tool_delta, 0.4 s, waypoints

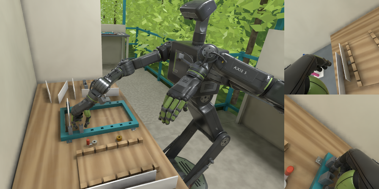R -261 537 728, -2 100 -2, -92 -3 -38, 15, tips 15 25 125, 15 69 126, 6 43 73, -10 40 65, -21 38 58. L 135 328 549, 1 100 0, 80 -1 61, 96, tips 15 12 123, 21 -106 124, 4 -106 125, -13 -107 122, -28 -104 102. Base. Camera 1434, 3 43 90, 100 -7 0

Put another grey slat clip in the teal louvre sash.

R490499465500500503500t500500500i500500500m501500501r500500500l500501502 L500500500500500500500 B500500500
